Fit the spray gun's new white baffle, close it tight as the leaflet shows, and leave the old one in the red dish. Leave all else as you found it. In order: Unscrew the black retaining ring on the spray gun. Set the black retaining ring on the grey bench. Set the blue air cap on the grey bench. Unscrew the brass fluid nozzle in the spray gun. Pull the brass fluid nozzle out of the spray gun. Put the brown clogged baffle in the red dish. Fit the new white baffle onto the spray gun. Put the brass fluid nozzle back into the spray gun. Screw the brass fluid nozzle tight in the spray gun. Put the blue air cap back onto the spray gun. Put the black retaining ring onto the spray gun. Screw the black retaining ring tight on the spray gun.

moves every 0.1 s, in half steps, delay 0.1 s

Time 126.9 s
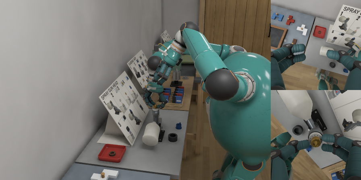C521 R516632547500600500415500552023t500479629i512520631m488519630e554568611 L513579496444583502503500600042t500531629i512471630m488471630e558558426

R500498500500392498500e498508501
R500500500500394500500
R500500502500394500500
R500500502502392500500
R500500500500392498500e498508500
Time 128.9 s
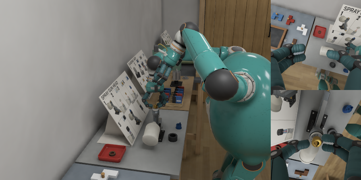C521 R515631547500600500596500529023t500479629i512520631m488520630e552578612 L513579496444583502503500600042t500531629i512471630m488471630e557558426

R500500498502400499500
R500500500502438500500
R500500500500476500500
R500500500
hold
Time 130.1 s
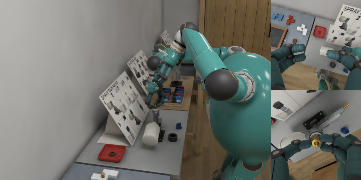C521 R515631547500600500571500571014t500483630i512515631m488516630e552579611 L513579496444583502503500600042t500531629i512471630m488471630e558558426

R502500500500504500500t500507495i500494496m500494497
R500502500500524500500t500514490i500488493m500489493e501494502
R500502500500542500500t500515490i500487493m500488493
R500500500500552500500t500513492i500488494m500489494
R500500500500554500500t500515491i500486493m500487493
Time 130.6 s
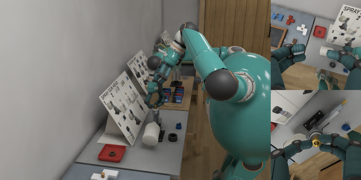C521 R515631547500600500584500554012t500485628i512514630m488514630e552578611 L513579496444583502503500600042t500531629i512471630m488471630e557559426

R500502500500554502500
R500502500500554502500t500514491i500487493
R500502500498554500500e501494502
R500502500498552500500t500513492i500487494m500488494
R500502500500552500500t500513493i500488494
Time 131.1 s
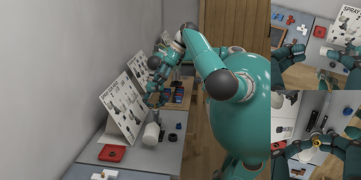C521 R515631547500600500600500507012t500485629i512514630m488514630e552577612 L513579496444583502503500600042t500531629i512471630m488471630e558558426

R500502500500554500500t500512493m500489494
R500502500500554500500i500489494
R500502500500554502500t500511494i500489495
R500502500500554502500m500490495
R500502500500554500500i500490495e500492500
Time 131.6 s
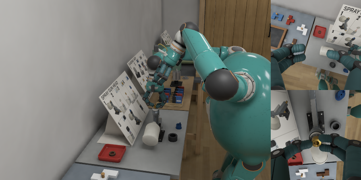C521 R516631547500600500591500458012t500485629i512513630m488514630e552577612 L513579496444583502503500600042t500531629i512471630m488471630e558558426

R500502500500552500500
R500502500500552500500
R500502500500554500500t500510494
R500504500500552500500m500491495
R500504500500540500500t500510495
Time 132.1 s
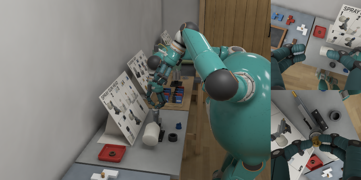C521 R516631547500600500560500420012t500485629i512513630m488514630e552576612 L513579496444583502503500600042t500531629i512471630m488471630e557559426

R498502500500524500500
R498502500500518500500
R498504500500518502500e502492500
R500500500500496500500
hold
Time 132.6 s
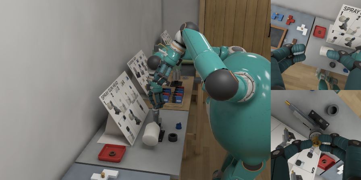C521 R516631547500600500542500409012t500485629i512513630m488514630e552575612 L513579496444583502503500600042t500531629i512471630m488471630e558558426

hold
R500500500500498500500
hold
R500500500500506500500
R500502500500526502500
